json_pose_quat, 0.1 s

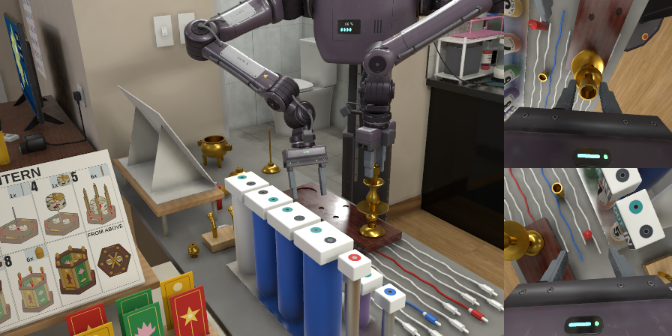R 413 -85 153, 37 21 -91, 50 -87 0, 68. L 369 77 217, -1 0 -100, -89 45 1, 38. Base. Camera 1552 199 733, -86 -33 -39, -34 94 -5
{"right": {"position": [0.413, -0.085, 0.153], "rotation": [0.054, -0.943, -0.253, -0.208], "gripper": 0.068}, "left": {"position": [0.369, 0.077, 0.217], "rotation": [0.002, 0.525, -0.851, -0.003], "gripper": 0.038}, "base": [0.000, 0.000, 0.000]}

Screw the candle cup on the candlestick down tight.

{"left": {"position": [0.369, 0.077, 0.218], "rotation": [-0.001, 0.709, -0.705, -0.001]}}
